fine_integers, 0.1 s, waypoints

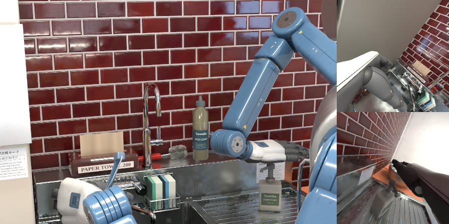R 422 -520 961, -6 -46 -88, -62 -68 40, 42, tips 79 147 105, 38 203 138, 6 218 145, -25 205 139, -57 174 121. L 719 55 1057, 21 -91 -37, -98 -20 -5, 136, tips 21 15 175, 30 -148 177, 6 -149 178, -18 -150 173, -40 -147 146. Camera -6 1041 1529, 45 -87 -21, -89 -46 -2
42199,-51978,96070,25113,-8890,1363,4168,7895,14742,10550,3773,20329,13777,595,21752,14484,-2488,20534,13869,-5659,17401,12096,71930,5494,105660,16482,-13879,11675,13630,2133,1544,17529,2994,-14845,17698,564,-14898,17792,-1781,-14995,17260,-3988,-14702,14587

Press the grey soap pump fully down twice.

42586,-54692,94515,25697,-7016,-682,4266,7965,14701,10562,3769,20342,13762,588,21767,14466,-2484,20549,13851,-5656,17404,12092,71937,5525,105615,16479,-13878,11682,13630,2132,1543,17529,2994,-14844,17698,564,-14897,17792,-1782,-14995,17260,-3989,-14702,14587
